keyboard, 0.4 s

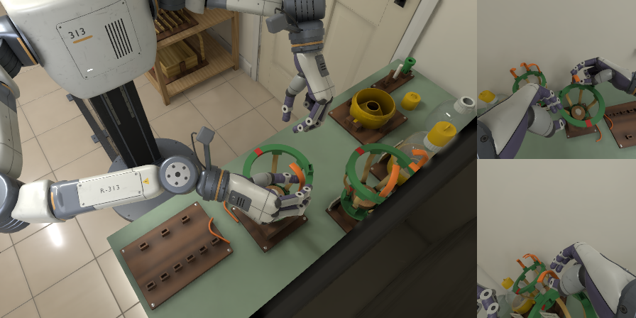R 115 544 284, 86 31 41, 48 -18 -86, 16, tips 15 31 124, 23 62 125, 7 62 125, -10 40 66, -21 39 59. L 113 522 422, -36 91 -23, -71 -10 70, 17, tips 15 -31 125, 24 -63 125, 7 -63 125, -10 -40 66, -21 -39 60. Base. Camera 812, 0 85 53, 100 0 0

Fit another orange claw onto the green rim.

R> a26 r21 s11 e1 x9 thumb 1 10 -3 index 0 -4 -1 middle 0 -5 -2 ring 0 0 -2 little 0 0 -1 L> x1
